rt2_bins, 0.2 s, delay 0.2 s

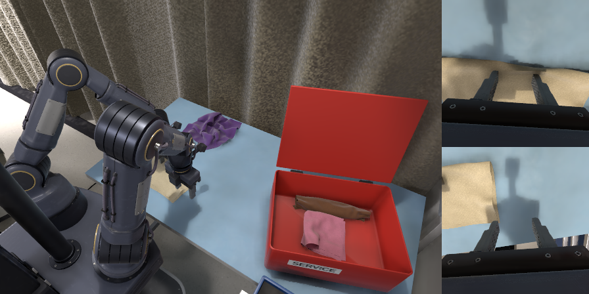R 328 -175 86, 0 0 -100, -10 -100 0, 56. L 427 -1 14, 1 0 -100, -11 -99 0, 56. Base. Camera -75 -577 868, 59 38 -72, 54 -84 0

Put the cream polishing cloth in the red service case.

0 128 128 128 128 128 128 126 128 128 128 128 128 128 136 128 128 128
